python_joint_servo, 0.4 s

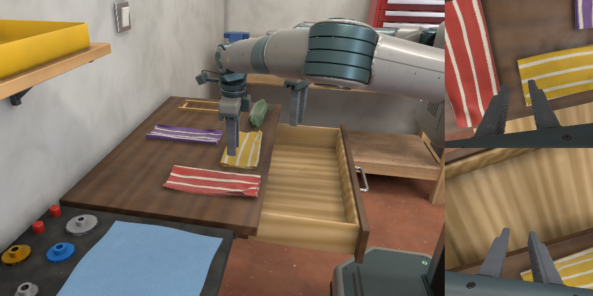R joints 88 28 -81 120 -87 96 -62, 485 -68 888, -1 3 -100, 43 90 2, 32. L joints 108 34 -113 93 109 -70 53, 652 166 884, 0 -14 -99, -1 -99 14, 32. Torso joints 595. Base. Camera 492 1058 1333, 19 -88 -45, -98 -21 1
right.servo_j([1.537, 0.482, -1.417, 2.095, -1.523, 1.679, -1.088])
right.gripper.move(0.032)
left.servo_j([1.880, 0.586, -1.970, 1.619, 1.902, -1.227, 0.924])
left.gripper.move(0.032)
torso.move(0.595)
base.move(0.000, 0.000, 0.000)

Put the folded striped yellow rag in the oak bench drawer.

right.servo_j([1.512, 0.492, -1.414, 1.844, -1.571, 1.645, -1.577])
left.servo_j([1.872, 0.572, -1.989, 1.641, 1.889, -1.191, 0.953])
